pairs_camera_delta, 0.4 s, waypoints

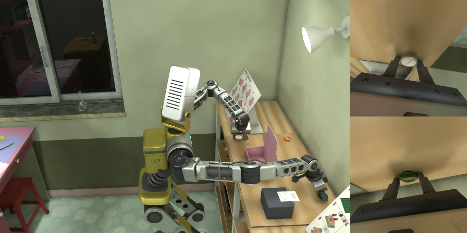R 682 360 1505, 49 75 44, -1 -50 87, 50. L 381 122 1943, 7 54 84, -100 0 8, 47. Base. Camera 1121, -4 -86 -50

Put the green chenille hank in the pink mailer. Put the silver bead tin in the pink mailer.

R: position x=+0 y=-2 z=-1 grip=-4 | L: position x=+0 y=-2 z=-1 grip=-5 | base forward=+0 left=+0 turn_left=+0.0
